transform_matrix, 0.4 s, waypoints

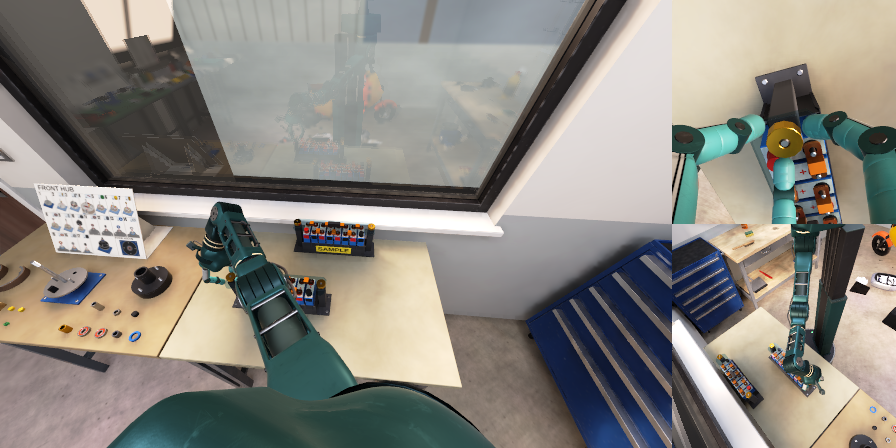R 221 550 1006, -1 0 -100, 96 -27 0, 36, tips 0 -26 152, 23 13 152, -23 13 152. Base. Head 34 46. Camera 96 46 1651, 57 39 -72, 56 -83 0
matrix: 0.269 0.963 -0.005 0.221 0.963 -0.269 -0.001 0.550 -0.003 -0.005 -1.000 1.006; gripper: 0.036; thumb: 0.000 -0.026 0.152; index: 0.023 0.013 0.152; middle: -0.023 0.013 0.152
base: 0.000 0.000 0.000
head: 0.599 0.801

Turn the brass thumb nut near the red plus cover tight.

matrix: 0.338 0.941 -0.005 0.222 0.941 -0.338 -0.002 0.551 -0.003 -0.005 -1.000 1.005; gripper: 0.027; thumb: 0.000 -0.022 0.152; index: 0.020 0.012 0.152; middle: -0.021 0.012 0.152
